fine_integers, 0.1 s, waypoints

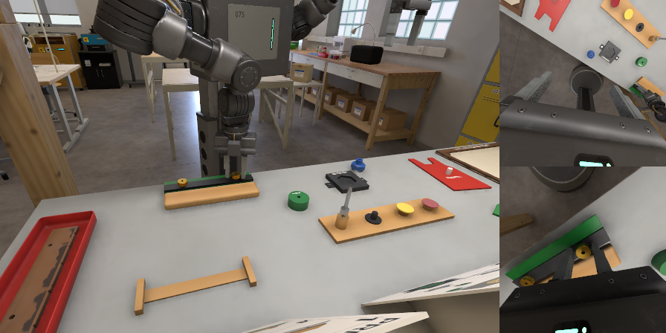R 398 -250 39, -1 0 -100, 63 78 -1, 34. L 546 185 385, 0 0 -100, 0 -100 0, 110. Camera 930 -590 414, -70 52 -49, 58 81 3
39835,-24959,3881,-10470,-29580,89,3444,54559,18493,38508,-31412,0,10,11000

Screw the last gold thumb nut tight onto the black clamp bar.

39903,-24951,3933,1155,-31385,83,3444,54540,18436,38483,-31414,-247,8,11000
